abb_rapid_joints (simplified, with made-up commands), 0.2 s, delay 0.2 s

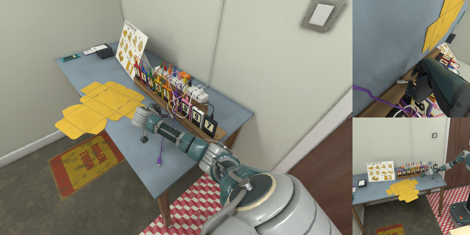R joints 28 30 -25 82 -14 -80 -20, 598 -399 847, -10 -88 -46, 92 9 -39, 4, tips 18 33 106, 18 61 108, 6 43 74, -10 40 66, -22 39 60. Torso joints 722. Base. Head -41 46. Camera 114 -57 1444, 52 -45 -72, -66 -75 0
MoveAbsJ [28.1,29.6,-25.3,81.7,-13.7,-79.8,-19.5], v10, fine, tool0;
g_MoveTo 4.4;
Set_thumb [17.7,32.8,105.9];
Set_index [18.0,61.3,107.6];
Set_middle [6.4,43.1,74.3];
Set_ring [-10.0,39.9,65.8];
Set_little [-21.6,38.9,59.6];
Set_torso [722.0];
Set_base [0.0,0.0,0.0];
Set_head [-41.2,46.2];

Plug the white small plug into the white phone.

MoveAbsJ [31.8,32.3,-26.9,75.3,-4.1,-80.7,-35.6], v150, fine, tool0;
g_MoveTo 4.8;
Set_thumb [17.8,32.6,106.0];
Set_index [18.3,61.8,107.6];
Set_middle [6.4,43.2,74.5];
Set_ring [-10.0,40.0,65.3];
Set_little [-21.3,38.9,59.7];
Set_base [0.1,-0.2,0.0];
